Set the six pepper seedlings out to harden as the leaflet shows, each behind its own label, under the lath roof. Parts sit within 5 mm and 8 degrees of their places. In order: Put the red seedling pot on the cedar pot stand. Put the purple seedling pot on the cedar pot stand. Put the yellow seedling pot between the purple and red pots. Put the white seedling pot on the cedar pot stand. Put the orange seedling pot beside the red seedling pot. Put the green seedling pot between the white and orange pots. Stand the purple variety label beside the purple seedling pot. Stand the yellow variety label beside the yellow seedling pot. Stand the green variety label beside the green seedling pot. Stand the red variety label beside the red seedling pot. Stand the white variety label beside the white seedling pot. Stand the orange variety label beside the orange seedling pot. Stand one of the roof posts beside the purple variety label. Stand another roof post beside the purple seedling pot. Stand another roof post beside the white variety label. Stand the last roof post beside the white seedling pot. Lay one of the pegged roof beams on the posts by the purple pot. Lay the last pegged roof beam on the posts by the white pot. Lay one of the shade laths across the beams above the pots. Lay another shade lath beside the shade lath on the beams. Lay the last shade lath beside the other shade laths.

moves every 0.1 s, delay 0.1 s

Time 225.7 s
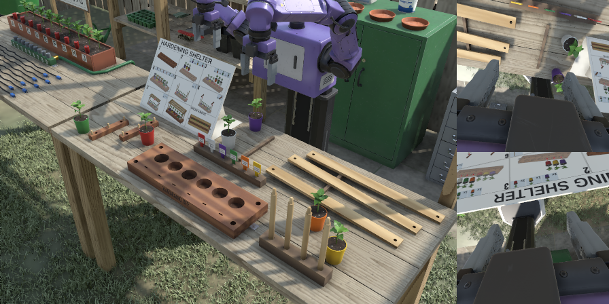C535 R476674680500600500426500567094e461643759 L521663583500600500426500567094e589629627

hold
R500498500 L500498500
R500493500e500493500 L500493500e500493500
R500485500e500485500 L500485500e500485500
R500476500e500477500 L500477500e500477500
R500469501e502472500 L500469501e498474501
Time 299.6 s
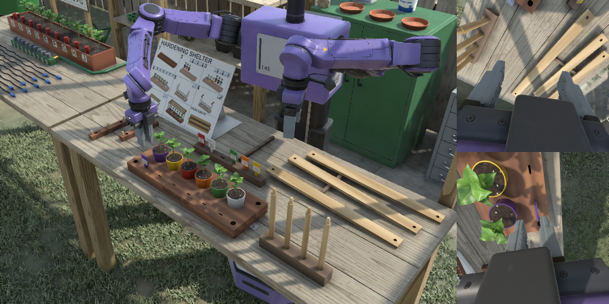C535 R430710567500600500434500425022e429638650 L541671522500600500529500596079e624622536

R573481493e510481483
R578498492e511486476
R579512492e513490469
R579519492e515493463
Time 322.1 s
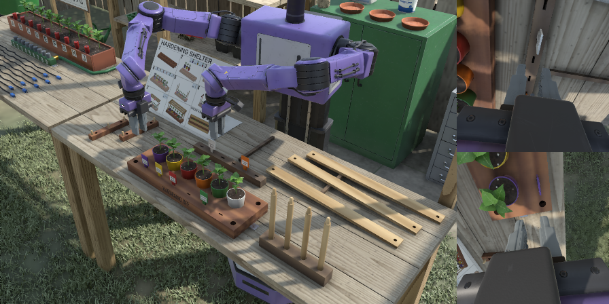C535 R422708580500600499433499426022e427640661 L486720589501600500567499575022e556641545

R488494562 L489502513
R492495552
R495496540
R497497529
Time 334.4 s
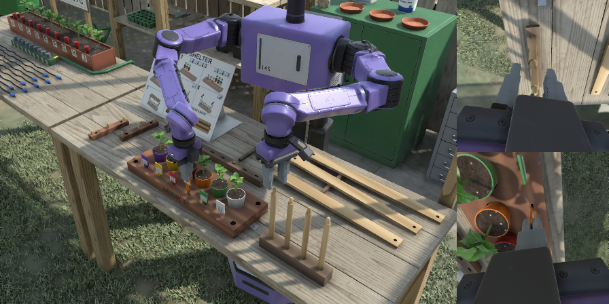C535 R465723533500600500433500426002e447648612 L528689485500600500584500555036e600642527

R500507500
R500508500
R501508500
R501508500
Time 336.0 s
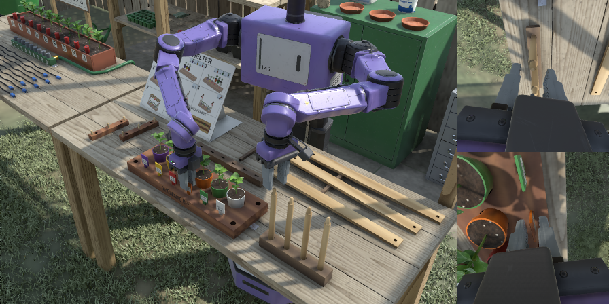C535 R466731533500600500433500426022e448652611 L528691485500600500584500555036e600643527

R500499500 L500544500
R500492500 L500540500
R500484501e497495503 L500530500
R500479501 L500518501
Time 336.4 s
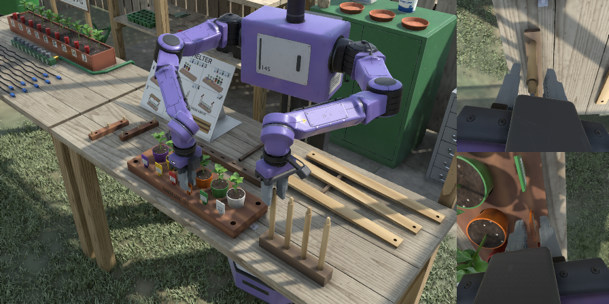C535 R466730533500600500433500426022e448651611 L528704485500600500584500555036e601648526

R500480501 L500510501
R500486500
hold
hold
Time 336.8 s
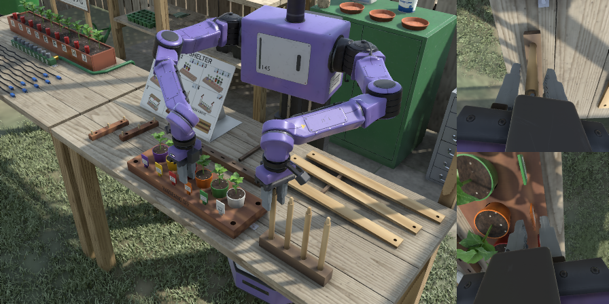C535 R466724533500600500433500426022e447649612 L528708485500600500584500555036e601649526

L500500500500500500474
hold
hold
hold
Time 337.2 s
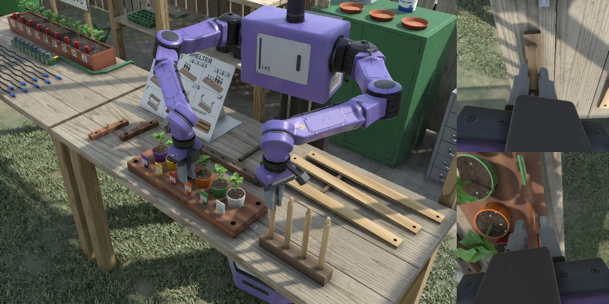C535 R466724533500600500433500426022e447649612 L528708485500600500584500555015e601650526

hold
L500499500500500500493
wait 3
R500492500 L500492500
R500483500 L500484500
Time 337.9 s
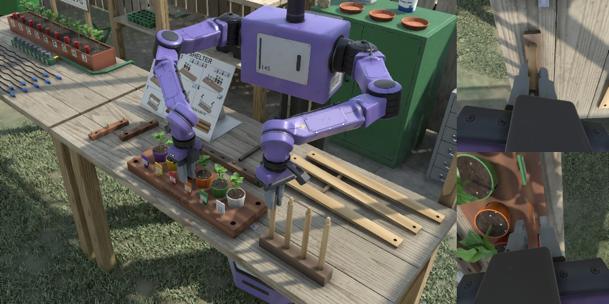C535 R466724533500600500433500426022e447649612 L528708485500600500584500555015e601649526

R500474500 L500475500e498492500
R500469501 L500472501
R500466501 L500474501
R500464500 L500478501
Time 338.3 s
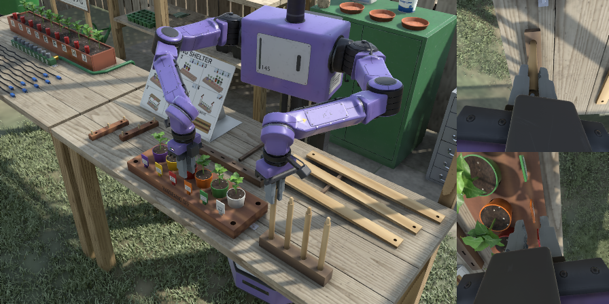C535 R466717533500600500433500426022e447645613 L528701485500600500584500555015e601647526

R500469500e500488503 L500487500
R500476500 L500493500
R500486500
hold
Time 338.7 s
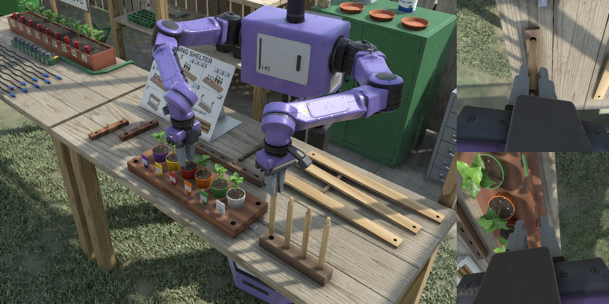C535 R466706533500600500433500426022e447640614 L528696485500600500584500555015e601645526

hold
hold
hold
B500500494
B500500483
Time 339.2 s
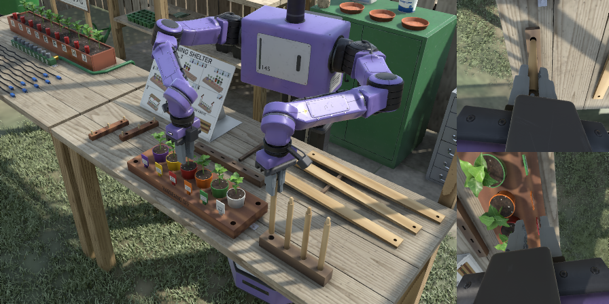C535 R466705533500600500433500426022e447640614 L528696485500600500584500555015e601644526

B500500468
R498500502 L497500501 B500500455
B500500444
L497500502 B500500435
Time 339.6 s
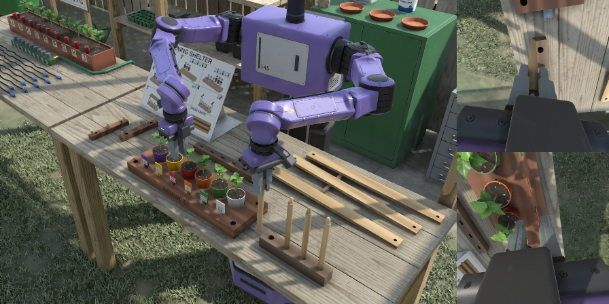C535 R458705540500600500428500431022e445640622 L516696488500600500587500548015e592645524

R499500502 B500500427
L500499501 B500500421
B500500417
L499499501 B500500415
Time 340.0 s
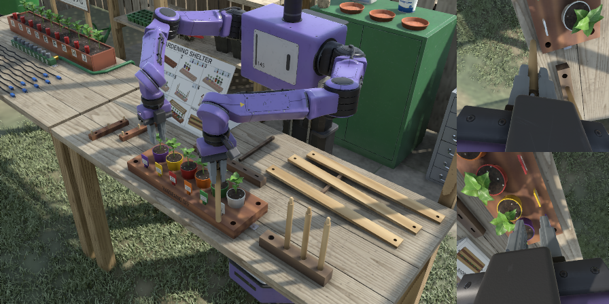C535 R439705562500600500416500446022e443640645 L486696500500600500595500531015e567645520

B500500416
B499500419
B499500425
B500500431
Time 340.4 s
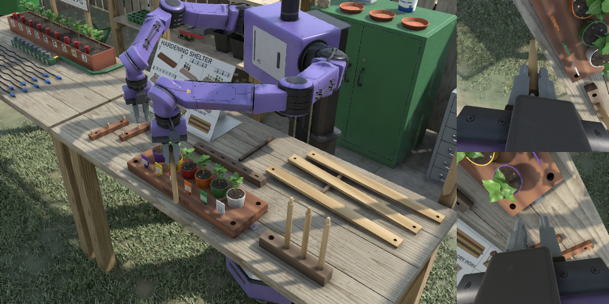C535 R422705592500600500406500467022e446640672 L454696521500600500600500508015e538644522

B500500440
R500500499 L501500499 B500500451
B500500464
R501499498 L502499498 B500500477
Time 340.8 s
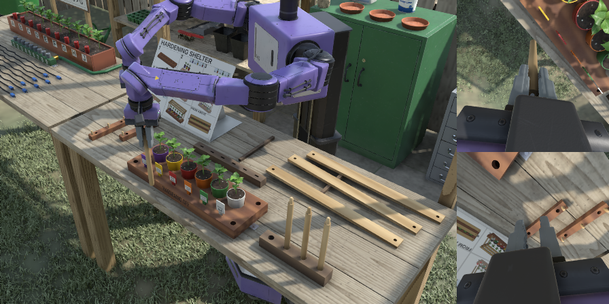C535 R415705617500600500401500483022e452640692 L434696541500600500600500491015e517644527

B500500490
R501499497 L502500497
hold
R500500499
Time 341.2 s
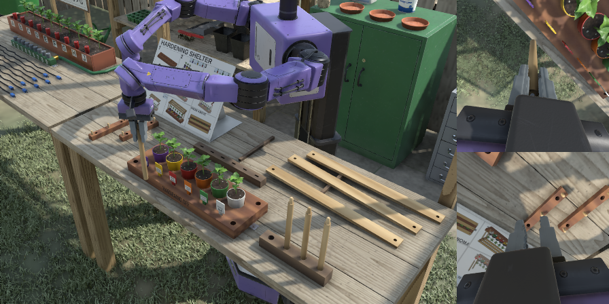C535 R414705622500600500401500487022e454640696 L430696546500600500599500487015e512644529

hold
hold
L492498505500503500500
L482497509500506500500
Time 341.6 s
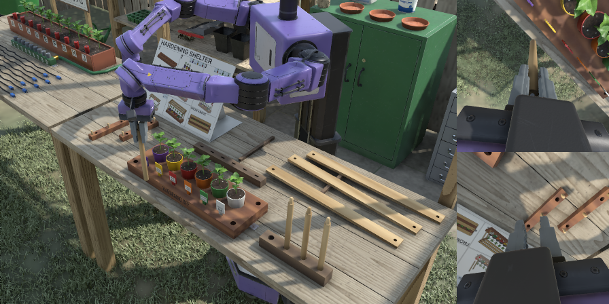C535 R414705622500600500401500487022e454640695 L430696545500600500599500487015e513644529

L467494519500512500500
L457492529499517500500
L457489543499523501500
L465488554499526501500
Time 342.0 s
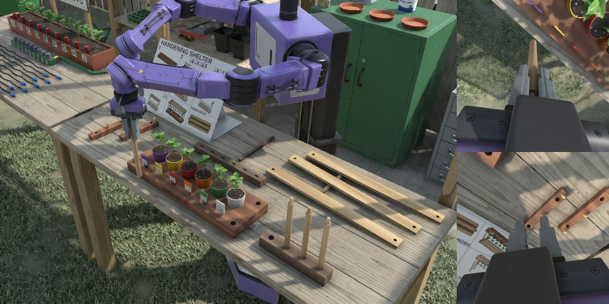C535 R415705622500600500401500487022e454640695 L422694550501600501597499476015e505644537

L482490559500526501500e480501538
L498494557500523501500
L508505545500519501500
L509515533500514500500
